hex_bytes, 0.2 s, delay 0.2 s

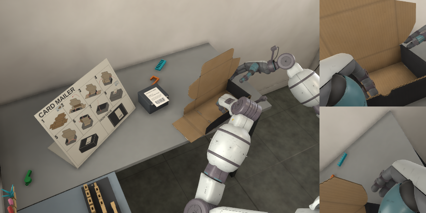R 405 991 1082, -82 31 -48, -30 49 82, 89, tips 21 3 154, 30 112 155, 6 112 154. L 336 1021 871, 21 95 24, 61 7 -79, 23, tips 22 -36 153, 30 -80 155, 6 -79 154. Base. Camera 1081, 0 75 66, 100 0 0

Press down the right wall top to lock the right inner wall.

8167CA7DF7337AA81356580183F8088007DB8008007D78017FB803805800800800EF78027CE800800833803800827800800800800
